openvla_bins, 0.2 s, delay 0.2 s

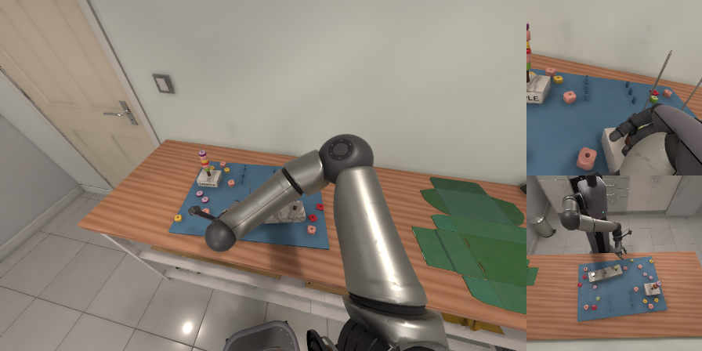R -118 126 588, -43 34 83, 61 -57 55, 27, tips 13 12 104, 12 67 105, 5 36 62, -8 34 55. Base. Camera 636, 0 -70 -71

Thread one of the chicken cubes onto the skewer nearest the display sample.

105 129 152 131 126 130 86 128 128 128 128 128 128 128 128 128 128 128 128 128 128 128
